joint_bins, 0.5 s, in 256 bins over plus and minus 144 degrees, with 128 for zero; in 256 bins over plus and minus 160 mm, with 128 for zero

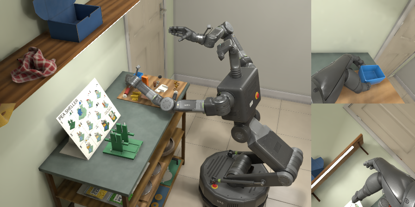R joints 144 23 -78 113 -145 73 -15, 465 83 469, 50 86 6, 82 -49 28, 96, tips 15 -12 123, 21 106 124, 4 106 125, -13 107 122, -28 104 102. L joints 88 14 -43 39 -98 48 -152, 806 77 42, 8 -82 -57, -100 -9 -2, 51, tips 15 -14 124, 24 -80 126, 7 -80 125, -9 -40 59, -21 -39 54. Torso joints 141. Base. Camera -492 1777 1382, 44 -67 -59, -85 -53 -3

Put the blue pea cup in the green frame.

128 128 128 128 128 128 128 255 128 128 128 128 128 128 128 128 128 128 128 128 128 128 128 131 129 127 130 127 130 131 97 128 128 128 128 128 128 128 128 128 127 127 127 128 127 127 128 128 128 128
